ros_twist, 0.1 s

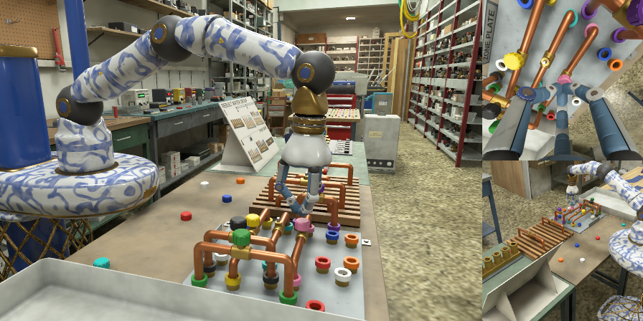R 660 -108 90, -4 0 -100, 100 1 -4, 0, tips 0 -9 144, 6 3 144, -7 3 144. Base. Camera 738 -718 338, -30 92 -24, 95 31 -1

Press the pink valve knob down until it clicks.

twist: {linear: {x: -0.104, y: -0.039, z: 0.085}, angular: {x: 0.00, y: -0.02, z: -0.07}}
gripper: {position: 0.036}
thumb: {thumb_x: 0.000, thumb_y: 0.000, thumb_z: 0.000}
index: {index_x: 0.013, index_y: 0.003, index_z: 0.002}
middle: {middle_x: -0.014, middle_y: 0.005, middle_z: 0.002}
cmd_vel: {linear: {x: 0.000, y: 0.000}, angular: {z: 0.00}}
